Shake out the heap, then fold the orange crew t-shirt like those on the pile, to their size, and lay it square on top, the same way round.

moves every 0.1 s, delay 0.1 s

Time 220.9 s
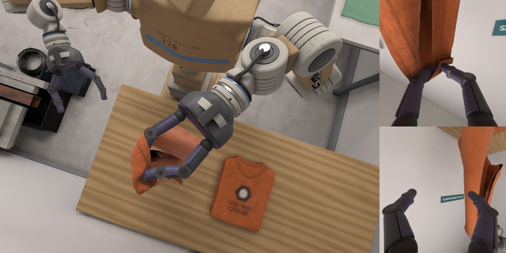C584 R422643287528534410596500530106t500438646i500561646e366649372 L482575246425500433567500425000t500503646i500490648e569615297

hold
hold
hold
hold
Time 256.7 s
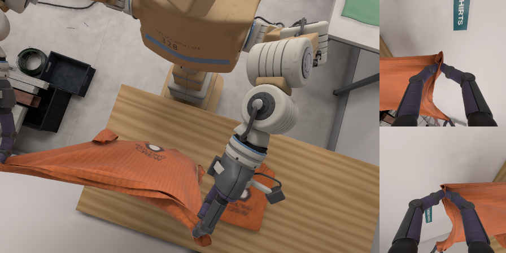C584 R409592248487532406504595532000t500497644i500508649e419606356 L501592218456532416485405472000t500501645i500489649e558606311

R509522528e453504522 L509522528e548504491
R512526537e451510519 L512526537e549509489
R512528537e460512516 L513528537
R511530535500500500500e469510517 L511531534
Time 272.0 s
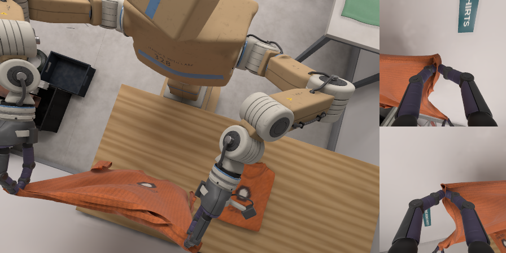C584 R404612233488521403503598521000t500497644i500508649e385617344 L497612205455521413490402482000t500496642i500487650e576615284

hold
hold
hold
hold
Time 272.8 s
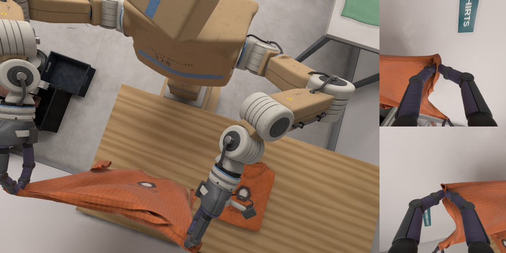C584 R404612233488521403503598521000t500497644i500508649e385617344 L497612205455521413490402482000t500496642i500487650e576615284

hold
hold
hold
hold
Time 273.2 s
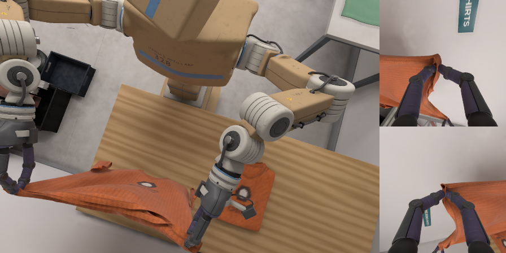C584 R404612233488521403503598521000t500497644i500508649e385617344 L497612205455521413490402482000t500496642i500487650e576615284

hold
hold
hold
hold
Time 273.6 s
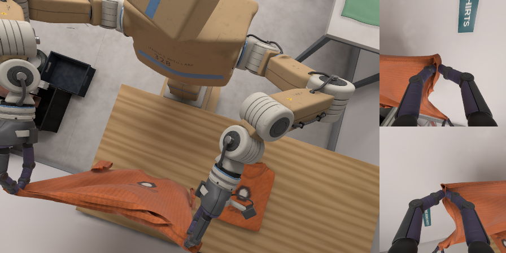C584 R404612233488521403503598521000t500497644i500508649e385617344 L497612205455521413490402482000t500496642i500487650e576615284

hold
hold
hold
hold
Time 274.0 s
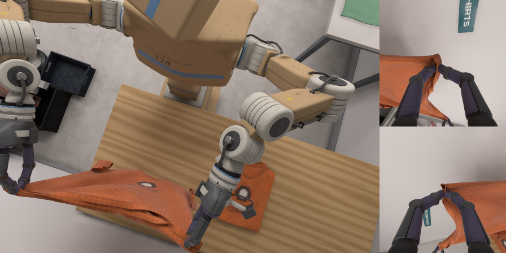C584 R404612233488521403503598521000t500497644i500508649e385617344 L497612205455521413490402482000t500496642i500487650e576615284

hold
hold
hold
hold
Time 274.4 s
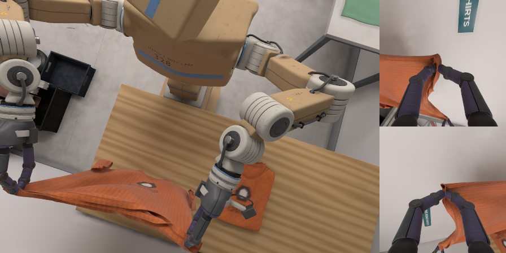C584 R404612233488521403503598521000t500497644i500508649e385617344 L497612205455521413490402482000t500496642i500487650e576615284

hold
hold
hold
hold
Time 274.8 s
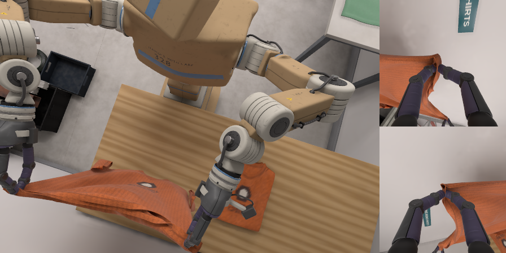C584 R404612233488521403503598521000t500497644i500508649e385617344 L497612205455521413490402482000t500496642i500487650e576615284

hold
hold
hold
hold
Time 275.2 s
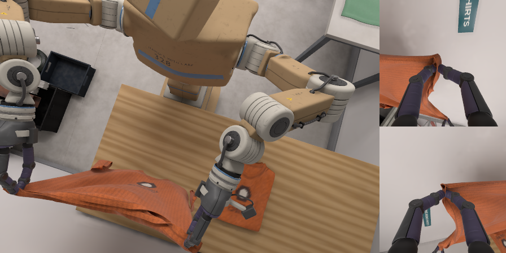C584 R404612233488521403503598521000t500497644i500508649e385617344 L497612205455521413490402482000t500496642i500487650e576615284

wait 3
R494500486496501500500 L495501483497501501500
R487502469493502501500 L490503464495501503500
R482504457492501501500 L487505451494500504500
R482504454492500501500 L487504450493500504500
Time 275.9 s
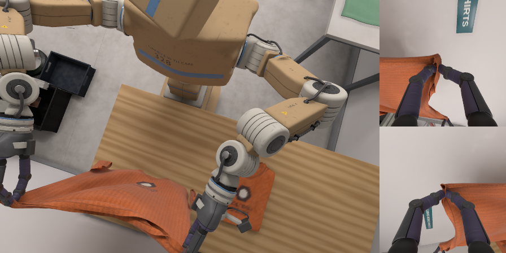C584 R400613222487515402502599514000t500497644i500508649e386621337 L493613192454515413493401487000t500496642i500487650e571620278

R482503454492500501500 L487503451492500504500
R483503456491500502500 L489503454491500504500
R485503460490500502500 L491504458491500504500
R486505466491500501500 L492505464492500504500
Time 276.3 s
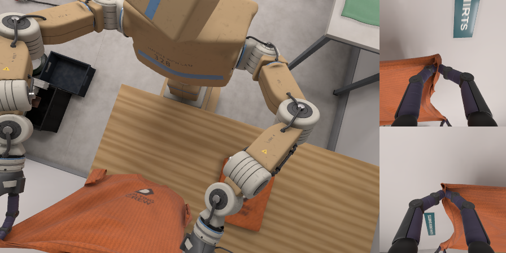C584 R392615202486504401500600504000t500497645i500508649e390629325 L487615171453504412498400497000t500496641i500487650e560628270

R492507480491500501500 L496506478492500504500
R496509495492500501500 L501509493493500504500
R499513504498500500500 L504514502498500501500
R501520506505500499500 L504521505505500498500
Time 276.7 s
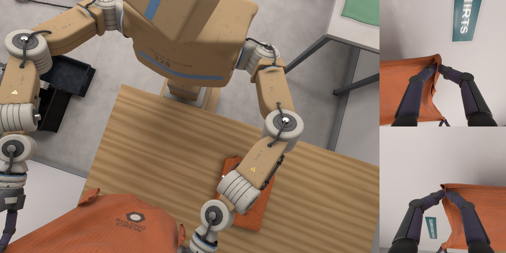C584 R389620197486496401500600496000t500497645i500508648e389635322 L487620165453496412502400503000t500495641i500487650e560634267

R502533508509500499500 L503532508508500496500
R504543512510500499500e491504505 L504542512509500495500e511504498
R506547519511500499500e487504509 L506548518509500495500e517504498
R507546524511500498500 L508546524509500495500e519504500
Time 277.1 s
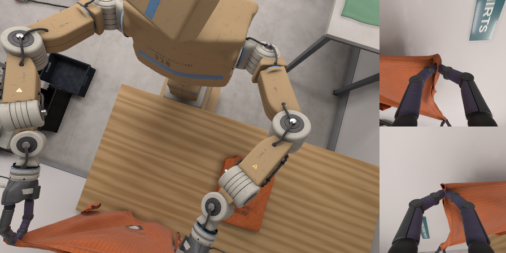C584 R391638201486510401501599510000t500497644i500508648e383636325 L488638169453510412495401491000t500495641i500487650e566635266

R509546529511500498500 L510545529510500495500
R510545532511500499500 L510544532510500495500
R511542534511500499500 L510543534510500495500
R511541534511500498500 L511542535510500495500
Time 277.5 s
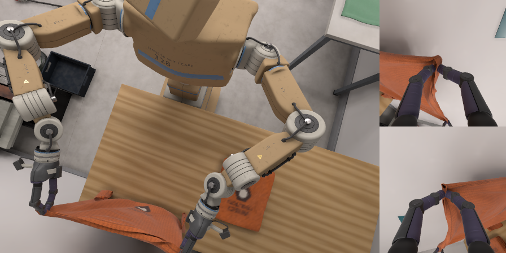C584 R395658214487525404503597525000t500498644i500508648e376639331 L492658182455525414489403478000t500495641i500485651e575637267

R511540534511500498500 L511540534510500494500
R512542535511500498500e494502506 L512541535510500494500e509502502
R511540534511500499500 L511540534509500495500e507502501
R511540535511500499500 L511541536510500495500e505503500
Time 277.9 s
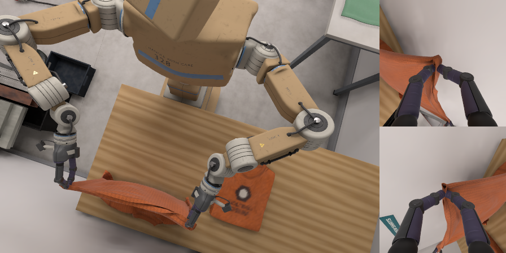C584 R400676229487539409505592539000t500498644i500508648e372640335 L497676197457539418482408466000t500495641i500485651e581638268

R512541535511500499500 L511541535510500495500e503504499
R512542535511500498500 L511542535510500495500e501505498
R511541535511500498500 L511541535510500495500e499505497
R511541534511500499500 L511540534510500494500e498504497
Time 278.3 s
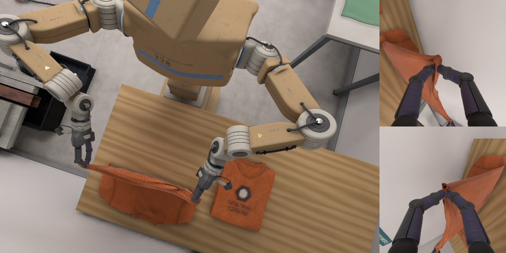C584 R404695244489552416507585552000t500498644i500508648e371642335 L502695212460552425476415454000t500494641i500485651e582640268

R512541534511500499500 L511541534509500494500t500481487e494505496
R512541535511500499500 L511541535509500495500
R512540536511500499500 L511539536510500495500
R512539537511500498500 L512539538510500495500
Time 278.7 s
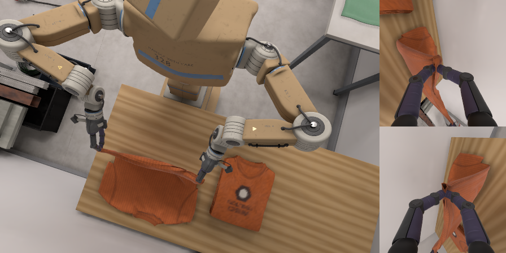C584 R409713258490565424509576564000t500498644i500508648e372645332 L507713227464565433470424443000t500494641i500485651e580643266

R513538538510500498500 L512539538509500495500
R512536536510501499500 L511537536509500495500
R508522522 L507522523
R504508509503500500500
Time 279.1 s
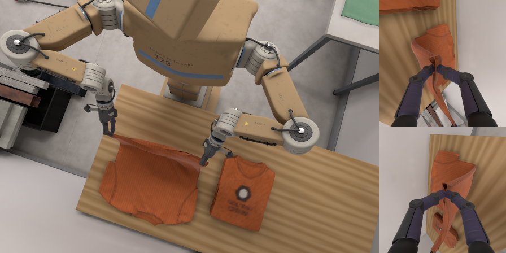C584 R414727272491573433510568573000t500498644i500508648e375648326 L511728240468573440466432435000t500494641i500485651e575647263

L501499502501500499500
R500498502
hold
hold
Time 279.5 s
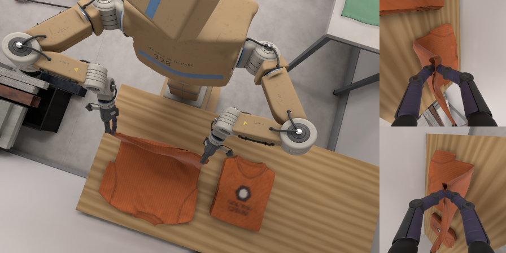C584 R414728272491574433510567573000t500498644i500508648e375648326 L511728240468574441465433434000t500494640i500485651e575646263

hold
hold
hold
hold
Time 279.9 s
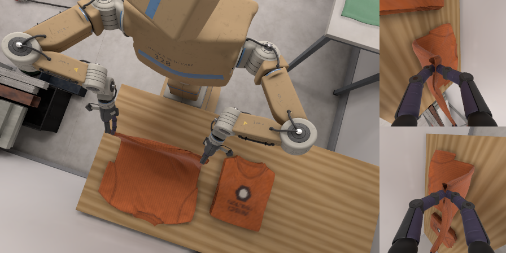C584 R414728272491574433510567573000t500498644i500508648e375648327 L511728240468574441465433434000t500494641i500485651e575646263

hold
hold
hold
hold
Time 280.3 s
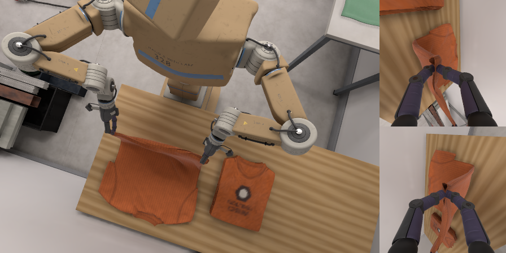C584 R414728272491574433510567573000t500498644i500508648e375648327 L511728240468574441465433434000t500494641i500485651e575646263

hold
hold
hold
hold
hold
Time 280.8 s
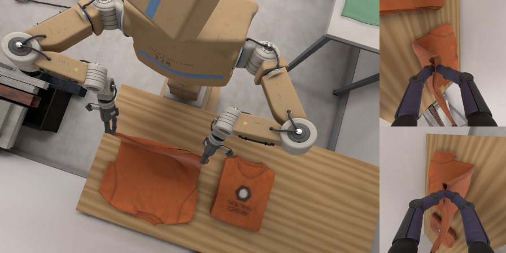C584 R414728272491574433510567573000t500498644i500508648e375648327 L511728240468574441465433434000t500494641i500485651e575646263

hold
hold
R500499500 L500499501
R500499499 L499499499 B498500500
R500498498e499499501 L499499498 B496500500
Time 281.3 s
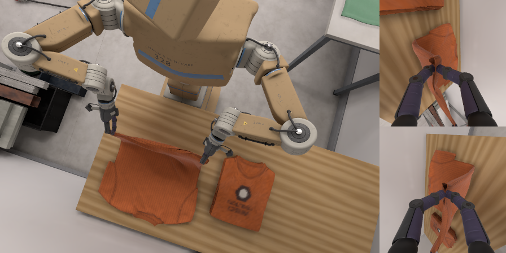C584 R413728272491574434510567573000t500498644i500508648e375648327 L511728240468574441465433434000t500494641i500485651e575647263

R500498497 L499498497 B494500500
R499498495 L499498495 B492500500
R498499493 L498499493e502500501 B491500500
R498499491 L497498492e502502500 B490500500
